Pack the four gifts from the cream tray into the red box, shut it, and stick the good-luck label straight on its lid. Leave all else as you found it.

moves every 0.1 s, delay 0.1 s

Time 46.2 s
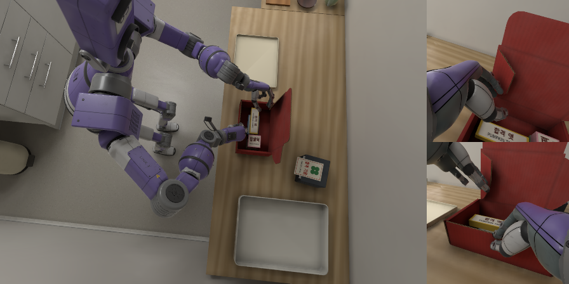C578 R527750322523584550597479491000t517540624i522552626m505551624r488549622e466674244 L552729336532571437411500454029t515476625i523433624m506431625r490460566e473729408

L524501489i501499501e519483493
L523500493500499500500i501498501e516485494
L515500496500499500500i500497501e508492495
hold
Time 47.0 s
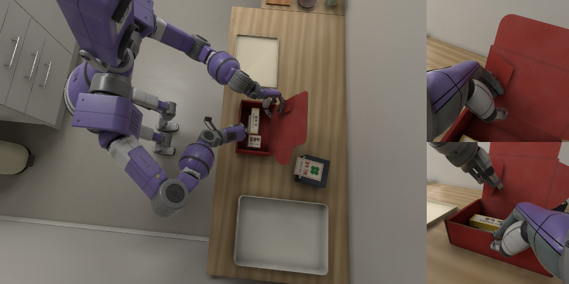C578 R527750322523584550597479491000t517540624i522552626m505551624r488549622e466674244 L563729331535571439413500450028t515476625i524433625m506432625r490460566e480723403

L473500519500505500500e483513522
L472498524500505500500m499500500e482512527
L480494533500505500500e486504536
Rt501536480r501492496 L490488541501506500500t500499500i500501500m500501500
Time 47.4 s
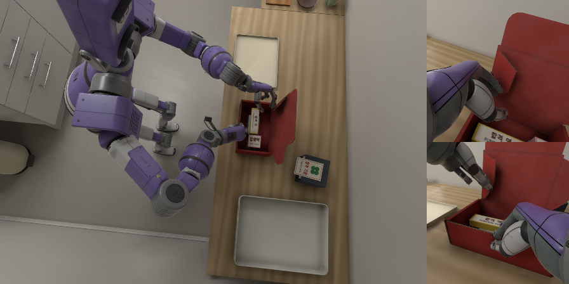C578 R527750322523584550597479491000t517540624i522552626m505551624r488549622e466674244 L553728338532570436410500456031t515476625i524429626m507430626r490460566e474728411

L500476536504509499500t500494499i500505499m500503499
L506465524506512497500t501487497i499508498m500506498r500500497
L510459511508513495500t500499500i500502500m500501500r500500501
L512457503509514494500r500500501
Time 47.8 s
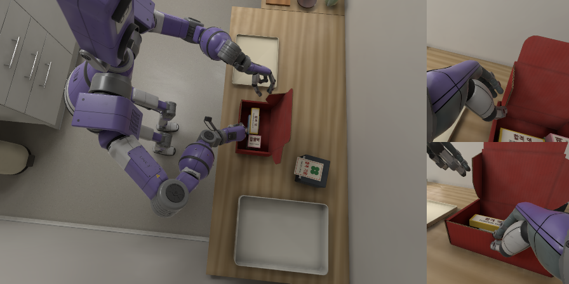C578 R527750322523584550597479491000t517540624i522552626m505551624r487549622e466674244 L551719351526573436406504467021t515470624i523434625m506433625r490460565e474722426

Rr502491496 L513456499510514493500m500498501e525467504
L513458496510513493500e524467500
L514460492510512492500e522469494
Rr503490495 L516464486510511490500
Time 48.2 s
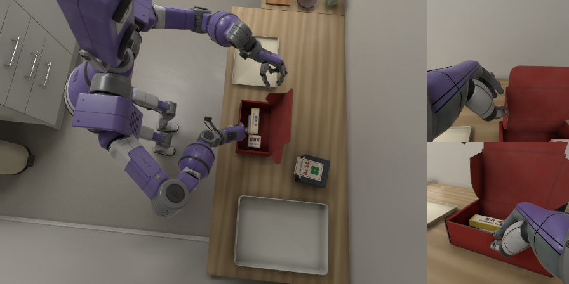C578 R527750322523584550597479491000t516540624i522552626m505551624r486549622e466674244 L556701352521579443402517488025t515473624i523433626m506433625r490460566e484709427

R499505500 L518471475509509488500
L518480467508507487500
L517487466507505488500
L513493473505502490500
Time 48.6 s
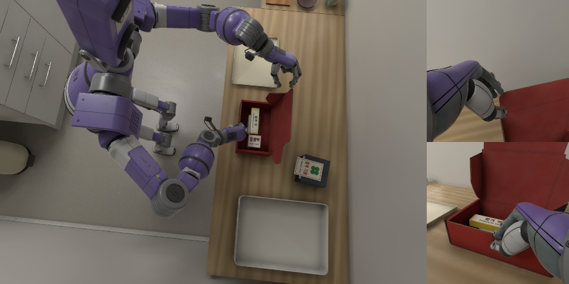C578 R527750322523584550597479491000t517540624i522552626m505551624r487549622e466674244 L563688343526583451406533505025t515473624i523433626m506433625r490460566e492699419

L507497484
hold
L501500500500500499500
hold
